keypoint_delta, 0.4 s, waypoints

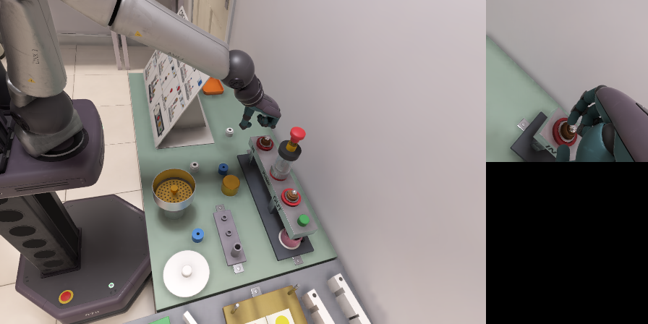R 136 511 575, 0 100 0, 88 0 48, 17, tips 16 22 106, 18 65 107, 7 44 74, -10 40 66, -22 39 59. Base. Camera 1476, 15 75 64, 98 -19 0

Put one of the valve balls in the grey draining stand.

R542520492503501505497501496t500504500i500499500m499500501r500500501l501500501 B500500500
